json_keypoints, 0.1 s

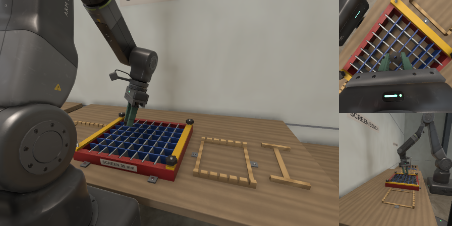R 407 39 106, -25 25 -93, 70 72 0, 31. Base. Camera -61 -279 345, 88 30 -36, 31 -95 -2
{"arm": {"points": [437.8, 8.8, 218.5, 389.3, 20.4, 106.3, 425.2, 57.2, 106.4]}, "base": [0.0, 0.0, 0.000]}

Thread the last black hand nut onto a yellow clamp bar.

{"arm": {"points": [403.0, 73.9, 219.0, 355.6, 70.9, 106.8, 371.4, 109.4, 106.9]}, "base": [0.0, -0.1, 0.000]}
